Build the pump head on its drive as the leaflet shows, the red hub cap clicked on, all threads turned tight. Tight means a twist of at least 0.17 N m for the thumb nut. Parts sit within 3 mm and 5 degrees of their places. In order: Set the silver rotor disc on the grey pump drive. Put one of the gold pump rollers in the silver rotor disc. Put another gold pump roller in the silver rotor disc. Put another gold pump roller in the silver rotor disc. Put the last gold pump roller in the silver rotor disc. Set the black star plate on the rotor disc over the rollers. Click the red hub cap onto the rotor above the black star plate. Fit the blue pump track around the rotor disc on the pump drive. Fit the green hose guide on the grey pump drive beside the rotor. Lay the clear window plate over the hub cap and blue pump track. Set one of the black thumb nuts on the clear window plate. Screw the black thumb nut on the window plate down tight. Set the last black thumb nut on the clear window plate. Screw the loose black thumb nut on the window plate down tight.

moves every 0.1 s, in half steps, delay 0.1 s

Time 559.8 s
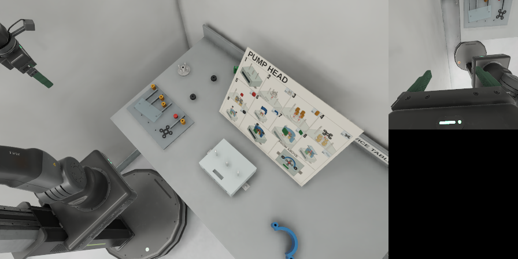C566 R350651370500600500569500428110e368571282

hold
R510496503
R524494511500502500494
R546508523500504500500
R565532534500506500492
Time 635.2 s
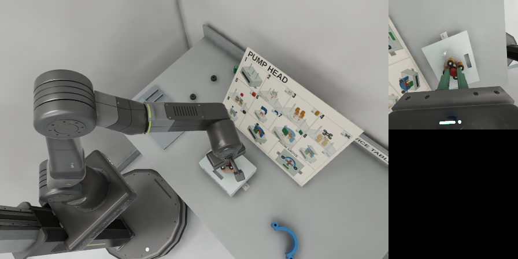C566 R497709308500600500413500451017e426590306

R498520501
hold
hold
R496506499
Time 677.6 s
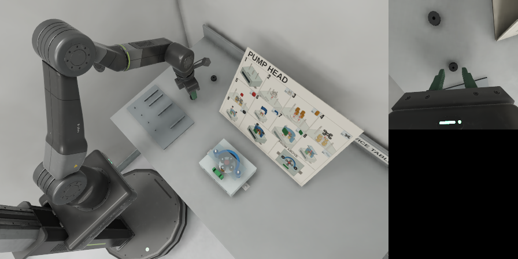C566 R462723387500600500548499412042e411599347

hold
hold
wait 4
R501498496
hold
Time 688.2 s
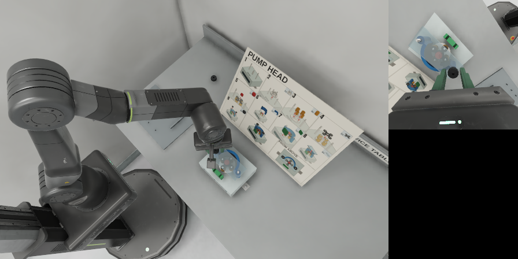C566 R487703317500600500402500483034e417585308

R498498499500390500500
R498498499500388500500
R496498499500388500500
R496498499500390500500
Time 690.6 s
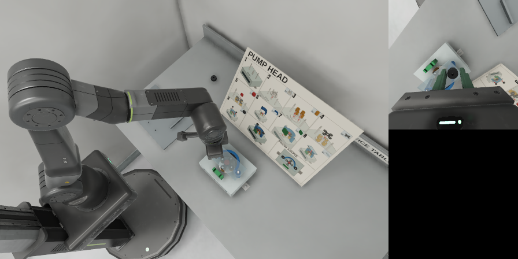C566 R487704317500600500486500599025e417585309

hold
hold
R498498501500546500500
R498498501500592500500
R498498501500610500500
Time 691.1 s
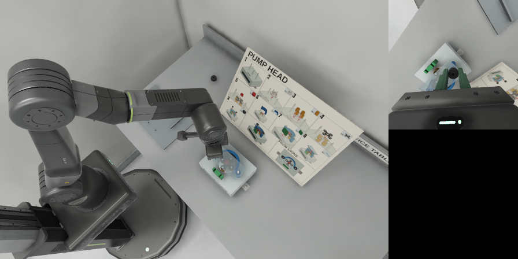C566 R487704317500600500499500600024e417585308

R498498501500610500500
R498498501500610500500
R498498501500610500500
R498498501500610500500
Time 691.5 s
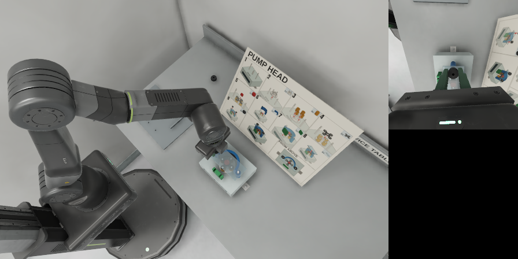C566 R487704317500600500573500568024e417585308

R498498501500612500500
R498498501500612500500
R498498501500610500500
R496496501500610500500
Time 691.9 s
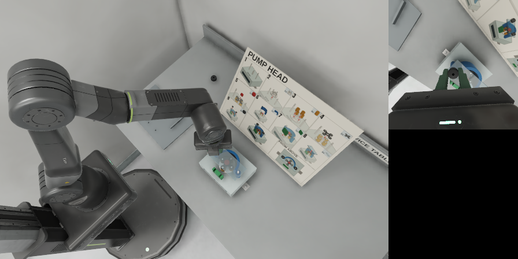C566 R487704317500600500600500492024e417585309

R496496501500610500500
R496496501500610500500
R496496501500610500500
R496496501500612500500
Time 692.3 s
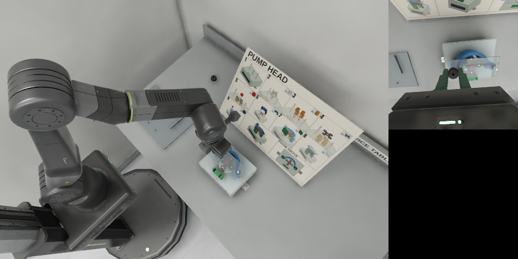C566 R487704317500600500569500428024e417585308

R496496501500612500500
R496496501500610500500
R496496501500610500500
R496496501500610500500
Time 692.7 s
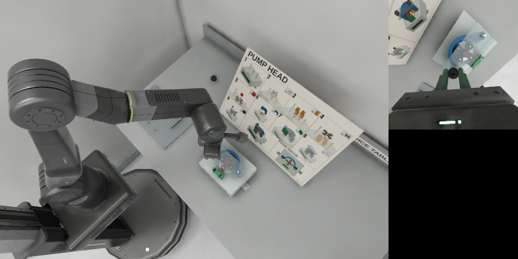C566 R488704317500600500482500402024e417585308

R496496501500610500500
R495496503500610500500
R495496503502610501500
R495496503502612501500
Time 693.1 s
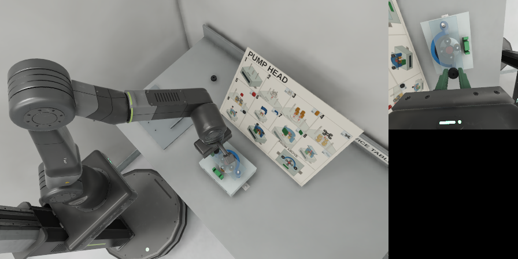C566 R487704317500600499421500438024e417585309

R495496503500612500500
R497496503500610500500
R497496503502610501500
R497496503500610500500
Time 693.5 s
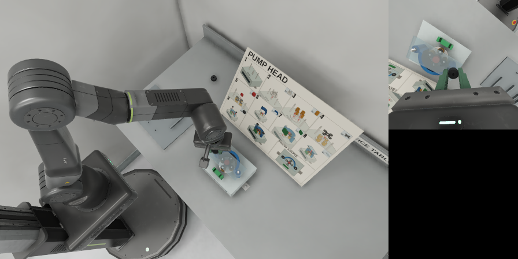C566 R487704317500600499404500527024e417585309

R498496501500604500510
R498496501502566499500
R498496501501526498500
R498496501500506500500
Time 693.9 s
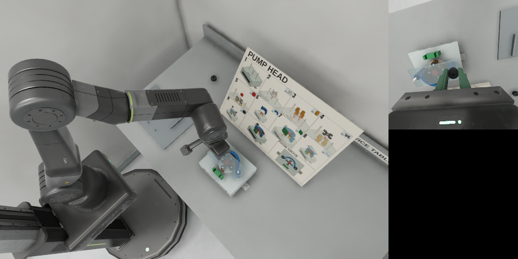C566 R487704317500600500441500581024e417585308

hold
hold
hold
hold
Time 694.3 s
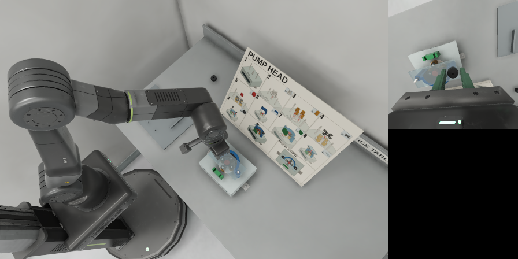C566 R487703317500600500445500584034e417585309

hold
R498498501500454500500
R498498501500408500500
R498498499500392500500
R496498499500390500500
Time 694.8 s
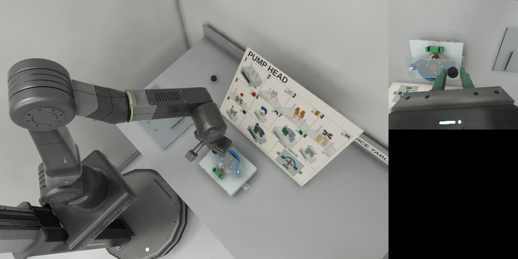C566 R487703318500600500415500553034e417585309

R496498499500390500500
R498498499500390500500
R498498499500390500500
R498498499502390501500
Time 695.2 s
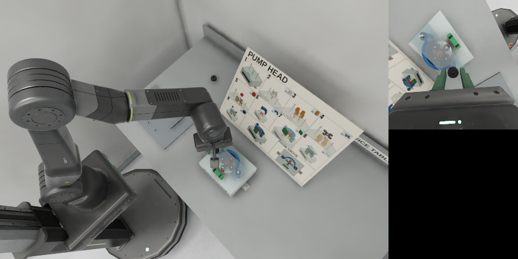C566 R487703317500600499404500473034e417585309

R498498499502388501500
R498500499500388500500
R498500499501390498500
R496498501500390500500
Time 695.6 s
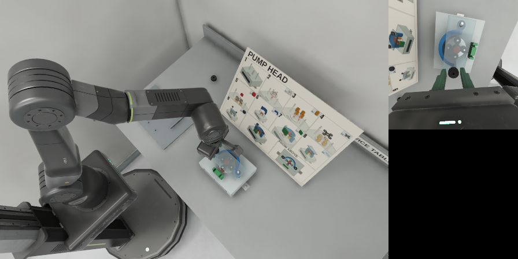C566 R487703317500600500447500415034e417585309

R496496499500390500500
R498498499500390500500
R498498499500390500500
R498498501500390500500
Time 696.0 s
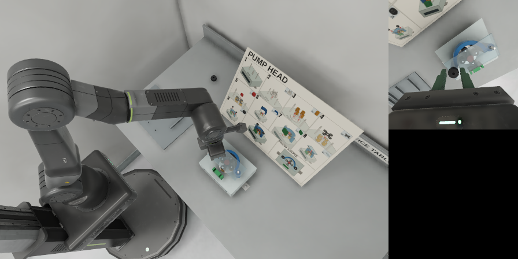C566 R487703317500600500536500407034e417585308

R498498499501390498500
R498500499501390498500
R496498499500390500500
R498498499500388500500
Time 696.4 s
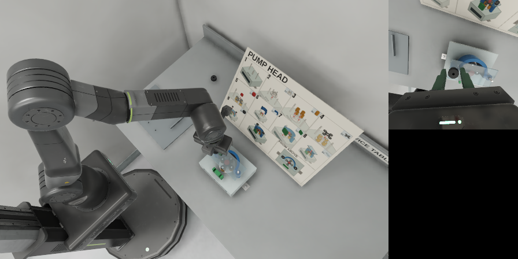C566 R487703317500600500593500464034e417585308

R498498499500388500500
R498500499500390500500
R498498501501390498500
R496498499501390498500
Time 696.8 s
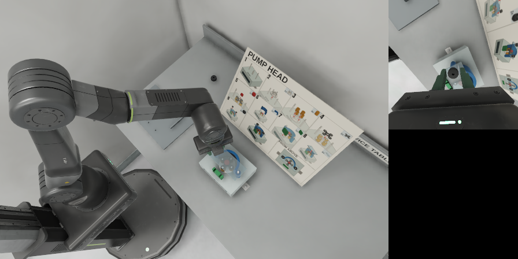C566 R487704317500600500589500545034e417585308

R496498499500390500500
R498498499500390500500
R498498499500390500500
R498498499501396498480
